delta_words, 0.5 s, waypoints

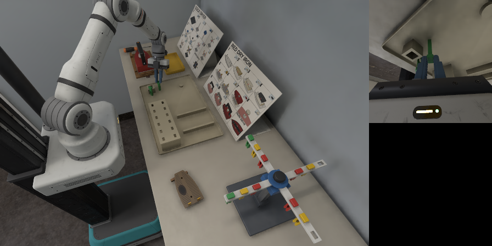R -175 734 895, -9 91 -41, 97 0 -23, 13. Base. Camera 811, -3 78 62, 100 4 0

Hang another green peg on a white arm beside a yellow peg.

R right 125 up 73 near 131 tipaway 1 ccw 7 close 13 B500500500
